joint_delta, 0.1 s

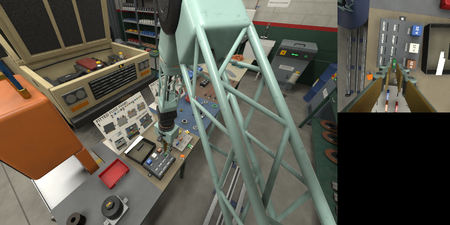R joints -54 48 115 0 17 55, 438 564 96, 1 1 -100, 1 100 1, 16. Torso joints 295. Camera 46 260 872, 60 44 -67, 59 -80 0

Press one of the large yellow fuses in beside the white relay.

R531498461503546506500
